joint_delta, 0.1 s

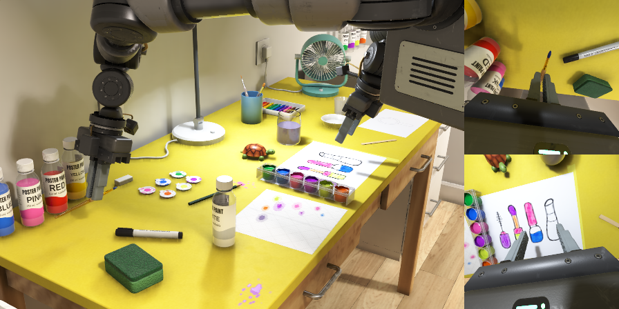R joints 58 34 -76 104 -72 -39 -57, 521 -181 82, 32 15 -94, 40 -92 -1, 57. L joints 83 32 -117 61 -75 -3 -132, 565 458 80, -10 31 -95, -96 -29 1, 7. Torso joints 771. Camera -398 806 591, 75 -53 -40, -57 -82 1

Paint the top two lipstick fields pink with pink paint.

R480515508529548471481471 L520459473453489619553493
